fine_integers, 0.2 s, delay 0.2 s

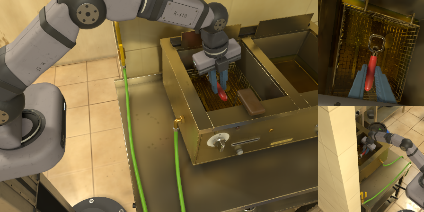R 656 76 211, 25 4 -97, 97 4 25, 20. Camera 337 -435 774, 14 64 -75, 97 -23 -2
65595,7622,21149,20486,21525,3092,2003

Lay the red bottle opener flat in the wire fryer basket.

67538,7894,13811,20297,21335,3399,0
